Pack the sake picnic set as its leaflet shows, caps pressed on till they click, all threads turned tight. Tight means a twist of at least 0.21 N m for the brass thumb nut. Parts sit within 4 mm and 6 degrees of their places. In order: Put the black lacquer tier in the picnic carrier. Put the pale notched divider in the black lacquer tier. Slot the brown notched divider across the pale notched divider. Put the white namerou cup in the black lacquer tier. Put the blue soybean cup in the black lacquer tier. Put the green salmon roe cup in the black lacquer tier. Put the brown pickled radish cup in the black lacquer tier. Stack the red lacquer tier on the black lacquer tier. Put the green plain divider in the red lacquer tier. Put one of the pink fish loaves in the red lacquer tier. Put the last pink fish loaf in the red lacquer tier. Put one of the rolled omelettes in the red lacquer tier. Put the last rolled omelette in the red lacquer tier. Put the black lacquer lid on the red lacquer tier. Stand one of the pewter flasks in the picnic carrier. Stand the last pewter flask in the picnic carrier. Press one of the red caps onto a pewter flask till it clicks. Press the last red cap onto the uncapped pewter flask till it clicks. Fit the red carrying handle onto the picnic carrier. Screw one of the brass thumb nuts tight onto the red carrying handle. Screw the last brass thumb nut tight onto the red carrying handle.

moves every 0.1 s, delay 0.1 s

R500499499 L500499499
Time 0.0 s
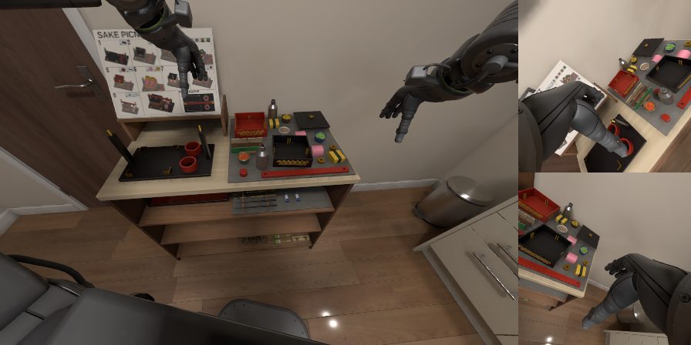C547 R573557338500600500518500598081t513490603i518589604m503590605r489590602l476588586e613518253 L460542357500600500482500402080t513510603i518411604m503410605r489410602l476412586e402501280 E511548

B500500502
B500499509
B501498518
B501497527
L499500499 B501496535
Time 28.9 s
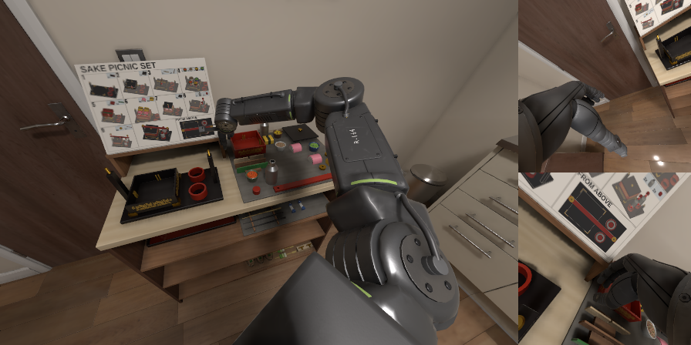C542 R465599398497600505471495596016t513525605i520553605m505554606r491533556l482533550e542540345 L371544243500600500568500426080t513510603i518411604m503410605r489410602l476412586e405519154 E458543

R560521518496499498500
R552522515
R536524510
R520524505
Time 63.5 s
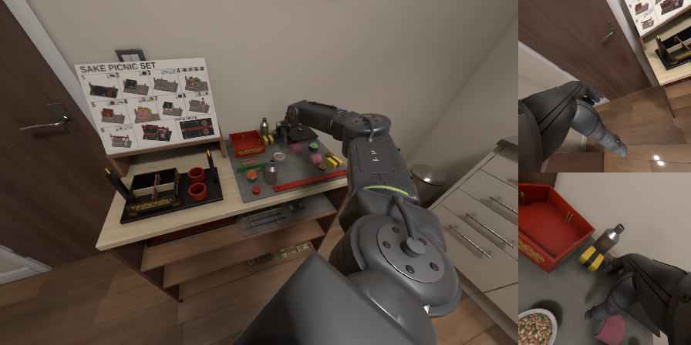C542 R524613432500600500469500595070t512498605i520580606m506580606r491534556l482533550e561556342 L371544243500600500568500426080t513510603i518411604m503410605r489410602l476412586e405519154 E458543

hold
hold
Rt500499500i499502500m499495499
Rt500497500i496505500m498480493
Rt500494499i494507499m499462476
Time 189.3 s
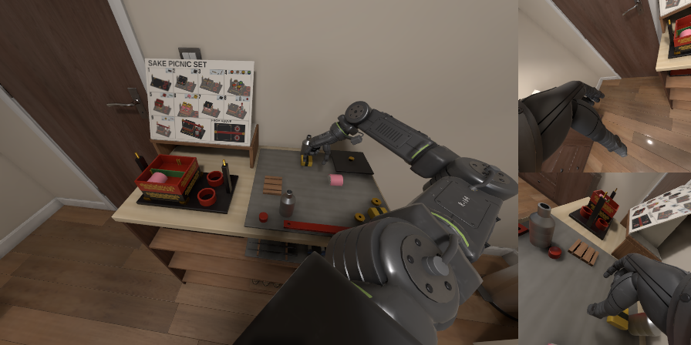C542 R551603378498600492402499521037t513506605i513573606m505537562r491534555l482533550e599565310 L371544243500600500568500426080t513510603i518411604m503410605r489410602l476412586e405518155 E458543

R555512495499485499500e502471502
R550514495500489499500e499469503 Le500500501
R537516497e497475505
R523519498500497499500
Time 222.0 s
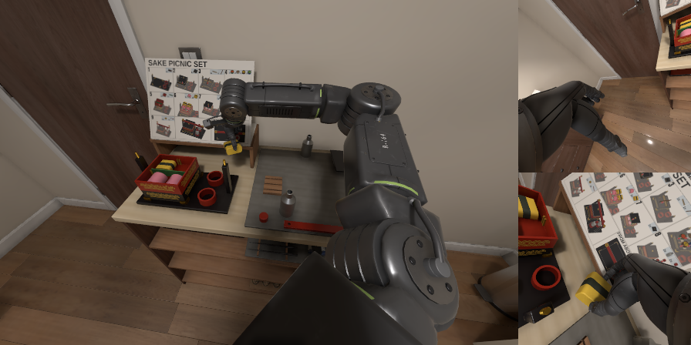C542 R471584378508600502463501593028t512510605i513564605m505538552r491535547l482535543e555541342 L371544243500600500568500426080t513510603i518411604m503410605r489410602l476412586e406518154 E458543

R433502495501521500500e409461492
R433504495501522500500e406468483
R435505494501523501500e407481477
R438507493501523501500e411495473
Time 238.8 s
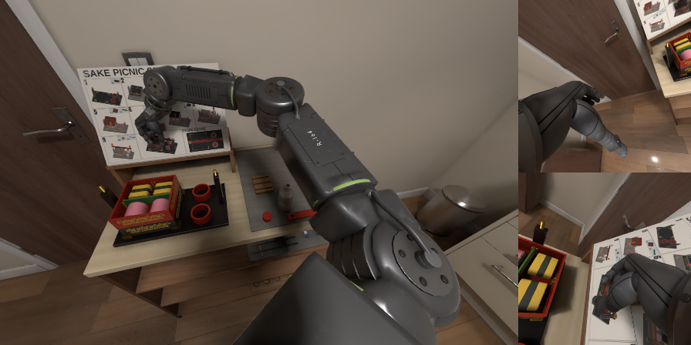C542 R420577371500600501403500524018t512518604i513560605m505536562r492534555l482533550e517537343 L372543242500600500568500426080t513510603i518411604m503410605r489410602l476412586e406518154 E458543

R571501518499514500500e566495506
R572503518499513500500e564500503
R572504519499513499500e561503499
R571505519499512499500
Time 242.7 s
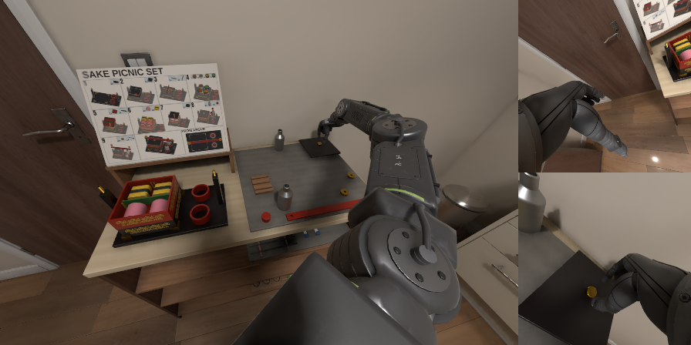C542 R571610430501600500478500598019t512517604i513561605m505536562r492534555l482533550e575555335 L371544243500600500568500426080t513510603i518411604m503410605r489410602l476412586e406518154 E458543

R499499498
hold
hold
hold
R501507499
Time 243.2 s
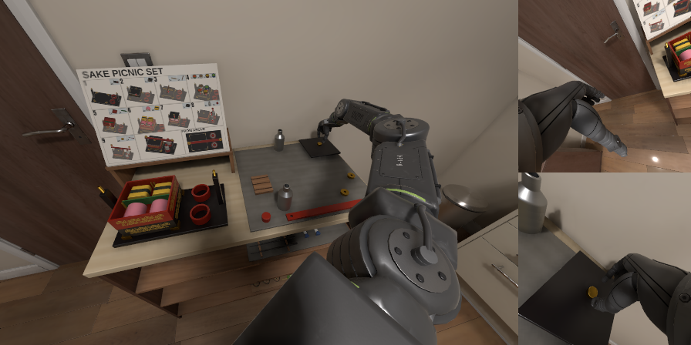C542 R571610430501600500478500598019t512517604i513561605m505536562r492534555l482533550e575555335 L371544243500600500568500426080t513510603i518411604m503410605r489410602l476412586e406518154 E458543

R501515499500500501500
R501519499
R501518499
R501511499
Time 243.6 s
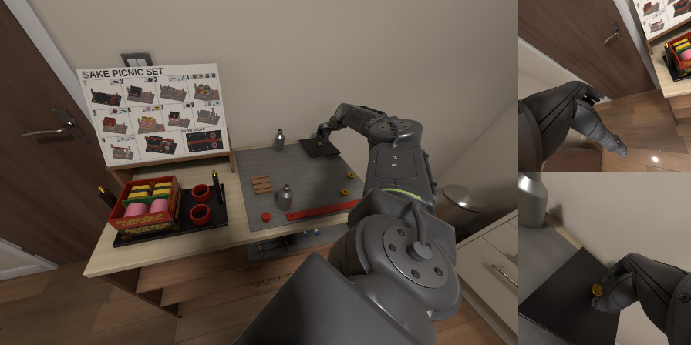C542 R571615430500600500478500598019t512517604i513561605m505536562r492534555l482533550e574556335 L371544243500600500568500426080t513510603i518411604m503410605r489410602l476412586e406518154 E458543

R500505499
hold
Rt501503500i500497500
Rt501505500i500495500
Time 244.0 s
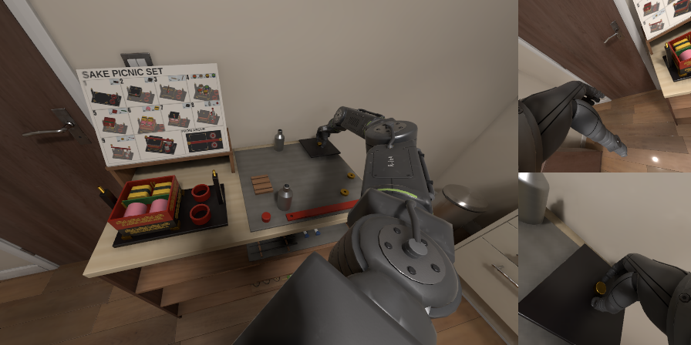C542 R571617430500600500478500598018t512518604i513561605m505536562r492534555l482533550e573558336 L371544243500600500568500426080t513510603i518411604m503410605r489410602l476412586e406518154 E458543

Ri500495500
Rt500505500i500495500
Rt500504500i500495500
Rt499504500i500494500
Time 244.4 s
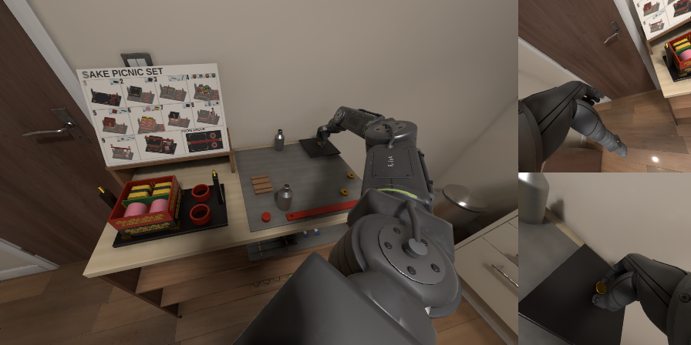C542 R571617430500600500478500598010t513523604i513556606m505536562r492534555l482533550e573558336 L371544243500600500568500426080t513510603i518411604m503410605r489410602l476412586e406518154 E458543

Rt500504500i500499500
Rt500503499i501495498l500500499
Rt501507498i502490497m500500498r500500498l500500498
Rt501508498i502489497m500500497l501500498
R500496498t501509497r500500497l501500498
R497482497m500500497l501501498
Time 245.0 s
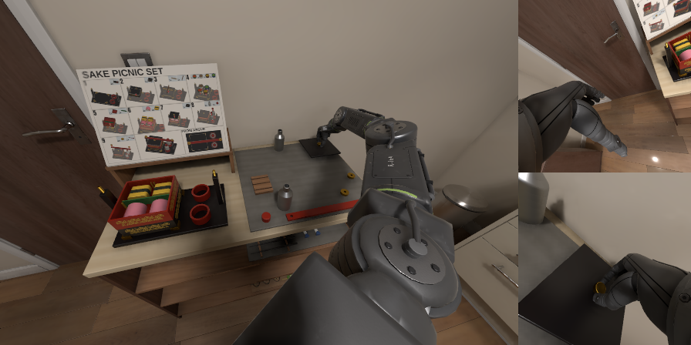C542 R571617430500600500478500598008t513525605i513554605m505536560r492534554l482533549e573558336 L371544243500600500568500426080t513510603i518411604m503410605r489410602l476412586e406518154 E458543

R493465495m500500497r500500498
R483449491500500500500r500500498l500500498
R474441486t501509498m500500497r500500498l500500498
R465441482500500499500
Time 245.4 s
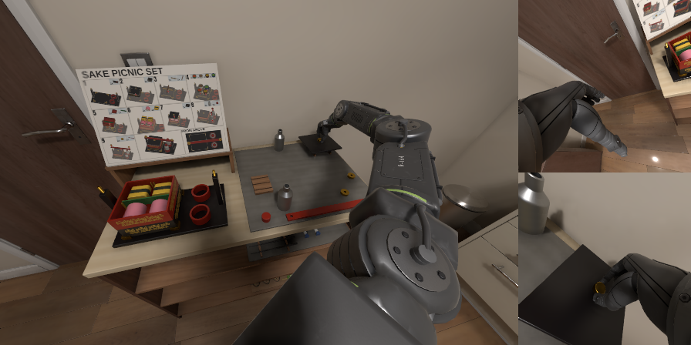C542 R568606429500600500478500598008t513525604i514554605m505536557r492534551l482533546e579554332 L371543243500600500568500426080t513510603i518411604m503410605r489410602l476412586e406518154 E458543

R460443479m500500498r500500498l500500498
R455448476499500499500
R451452474m500501498r500501498l500501498
R448457471
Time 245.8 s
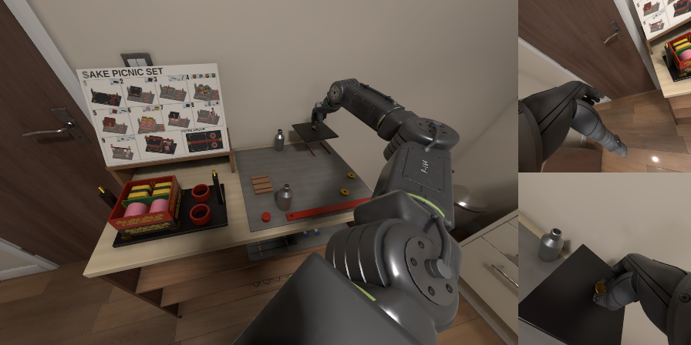C542 R556590423501600500478500598008t513525604i514553605m505536555r492534549l482534544e582553329 L371544243500600500568500426080t513510603i518411604m503410605r489410602l476412586e406518154 E458543

R446461470
R444465468
R442469467499500500500r499501499e490487506
R441472466e487484508
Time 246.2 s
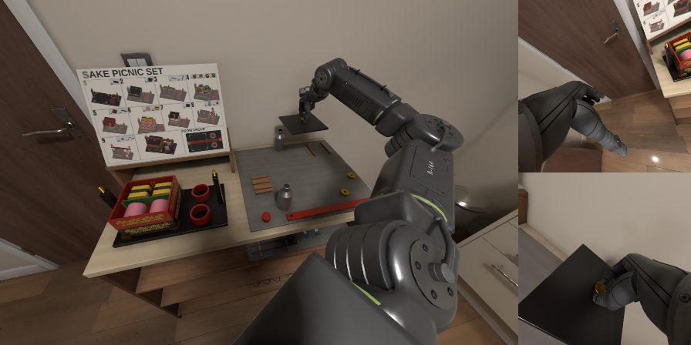C542 R539577414501600500478501598008t513525604i514553605m505537553r492535548l482535543e582552330 L371544243500600500568500426080t513510603i518411604m503410605r489410602l476412586e406518154 E458543

R440476465499499499500e485482509
R439479464e482481510
R438482463e479474510
R438486463e476469509
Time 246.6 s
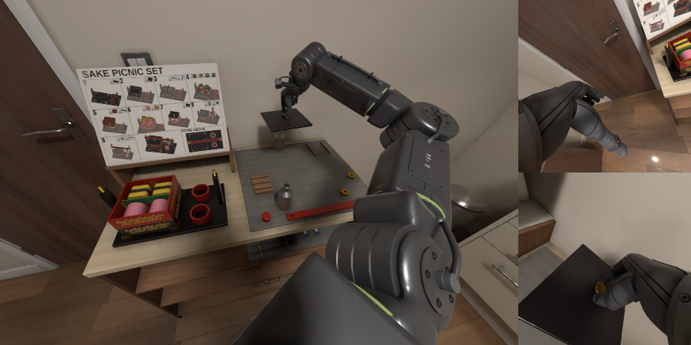C542 R516567401502600500478501598008t513525604i514553605m505537553r491536547l482535543e576544333 L371543243500600500568500426080t513510603i518411604m503410605r489410602l476412586e406518154 E458543

R439488462499500500500e473465508
R439492462e469466508
R440494461499500500500e464467508
R439497461e462465505
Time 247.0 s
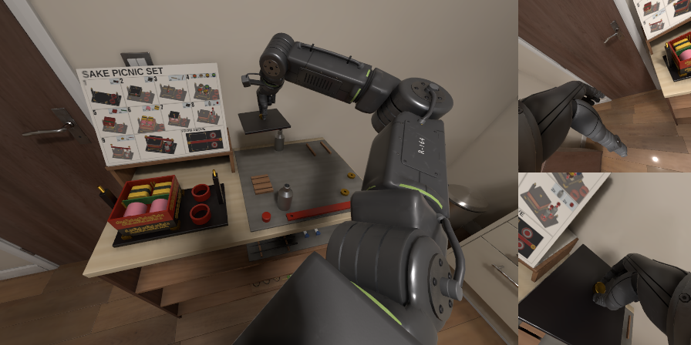C542 R498564391502600499478501598008t513525604i514553605m505537553r491536547l482535543e569535335 L371543243500600500568500426080t513510603i518411604m503410605r489410602l476412586e406518154 E458543

R439499461499500500500e457464503
R439501461e452462500
R440503461499500500500e449465497
R441506461e446471497
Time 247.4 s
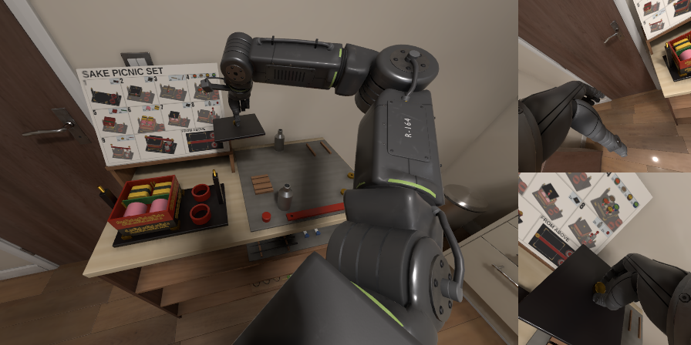C542 R477564378503600499479502598008t513525604i514553605m505537553r491536547l482535543e555523336 L371543243500600500568500426080t513510603i518411604m503410605r489410602l476412586e406518154 E458543

R441508462t502509498i500491498e444479497
R441511461e441480493
R442513461e439481488
R443515461499500500500e438486486
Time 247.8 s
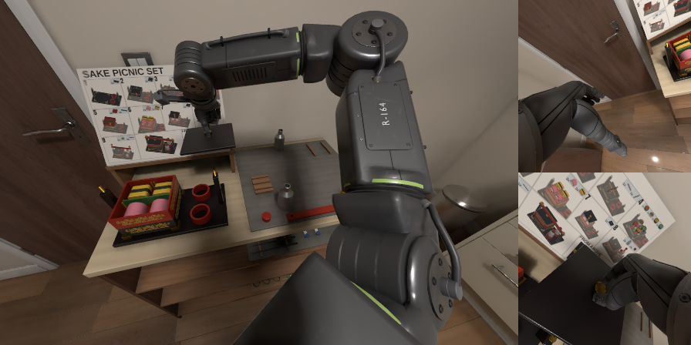C542 R455567364504600498479502598008t514525604i513554606m505537553r491536547l482535543e532513334 L371543243500600500568500426080t513510603i518411604m503410605r489410602l476412586e406518154 E458543

R443516462e438494487
R444519462e438502487
R445522463e439508486
R446526463e441513484
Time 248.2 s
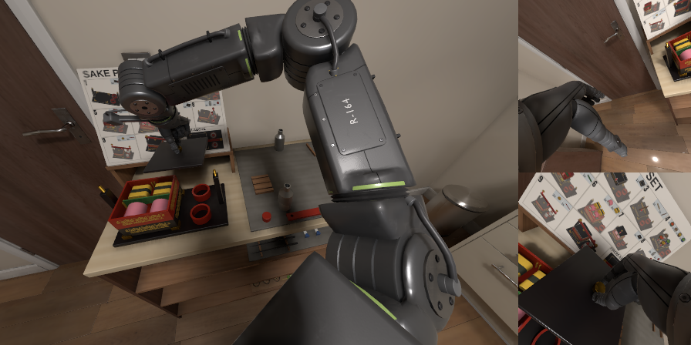C542 R435573351504600498479503598008t514525604i513554606m505537553r491536547l482535543e511512329 L371544243500600500568500426080t513510603i518411604m503410605r489410602l476412586e406518155 E458543

R448529464e442517482
R454531467
R462531472t499508498
R475530481
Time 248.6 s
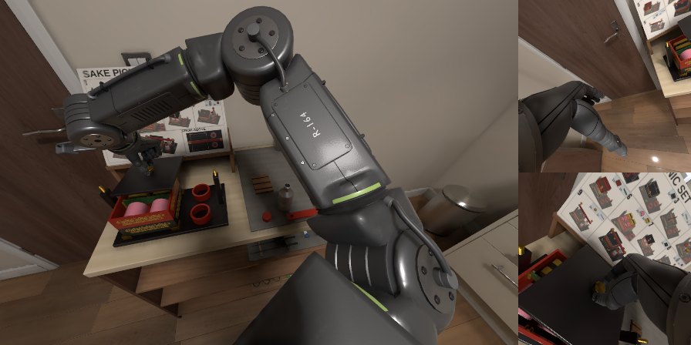C542 R418583339504600497479503598008t514525605i513554606m505537553r491536547l482535543e493517323 L372544243500600500568500426080t513510603i518411604m503410605r489410602l476412586e407518155 E458543

R486527490
R495518496
R500509499500500500500
hold
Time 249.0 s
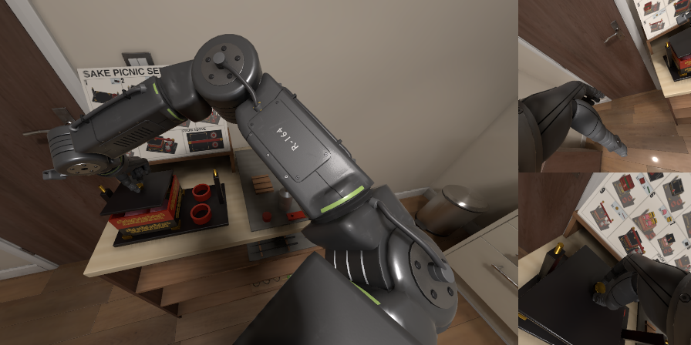C542 R413591335504600497479503598008t513525605i513554606m505537553r491536547l482535543e489522322 L372543243500600500568500426080t513510603i518411604m503410605r489410602l476412586e407518155 E458543

hold
hold
hold
hold
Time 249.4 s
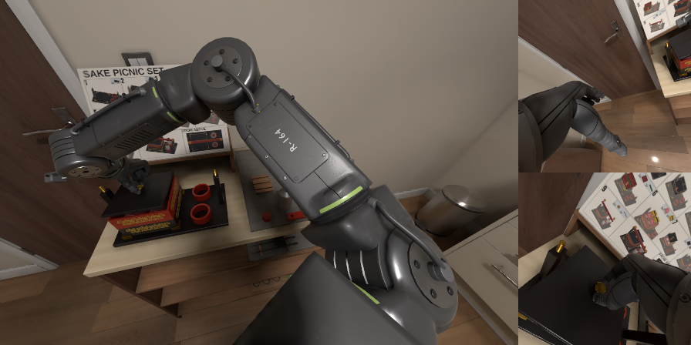C542 R413592335504600498479503598008t513525605i513554606m505537553r491536547l482535543e488522322 L372543243500600500568500426080t513510603i518411604m503410605r489410602l476412586e407518155 E458543

hold
hold
R503499501
hold
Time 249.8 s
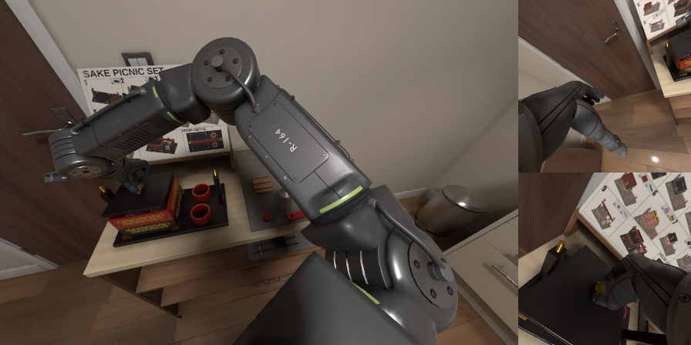C542 R413592335504600497479503598008t513525605i513554606m505537553r491536547l482535543e488522322 L372543243500600500568500426080t513510603i518411604m503410605r489410602l476412586e407518155 E458543

R503499501
hold
hold
hold
